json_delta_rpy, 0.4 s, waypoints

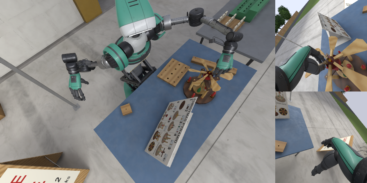R 111 -508 1074, 0 0 -100, 67 -74 0, 96, tips 15 -12 123, 21 106 124, 4 106 125, -13 107 122, -28 104 102. L 636 158 1022, 4 -2 -100, -41 91 -3, 5, tips 15 -35 124, 24 -55 125, 7 -55 125, -10 -43 56, -22 -42 51. Base. Camera 686 -471 1744, -41 24 -88, 70 70 -13

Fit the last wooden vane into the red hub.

{"right": {"position": {"x": -0.2, "y": 0.2, "z": 0.4}, "thumb": {"thumb_x": 0.0, "thumb_y": 0.1, "thumb_z": 0.0}, "index": {"index_x": 0.0, "index_y": -0.1, "index_z": 0.0}, "ring": {"ring_x": 0.0, "ring_y": -0.1, "ring_z": 0.0}}, "left": {"position": {"x": 0.4, "y": 0.3, "z": -9.7}, "grip": 0.00, "thumb": {"thumb_x": 1.5, "thumb_y": -14.6, "thumb_z": -4.9}, "index": {"index_x": -2.0, "index_y": 6.6, "index_z": -2.5}, "middle": {"middle_x": -1.1, "middle_y": 7.0, "middle_z": -3.5}, "ring": {"ring_x": -0.1, "ring_y": -0.2, "ring_z": -0.2}, "little": {"little_x": 0.4, "little_y": 0.0, "little_z": 0.0}}, "base": {"forward": 0.1, "left": 0.1, "turn_left": 0.0}}
